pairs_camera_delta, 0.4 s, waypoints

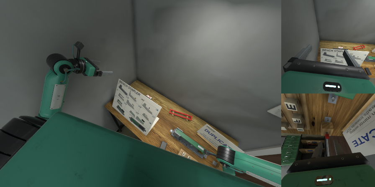R 531 442 591, 54 65 54, 33 -75 57, 40. L -213 -150 567, 53 -16 83, 73 60 -34, 110. Base. Camera 836, 0 -60 -80

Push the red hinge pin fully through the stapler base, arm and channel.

R: position x=+6 y=+20 z=+18 rotation rx=+0.9 ry=+1.1 rz=+0.5 | L: position x=+0 y=+0 z=+0 rotation rx=-0.1 ry=+0.0 rz=+0.0 | base forward=+0 left=+0 turn_left=+0.0
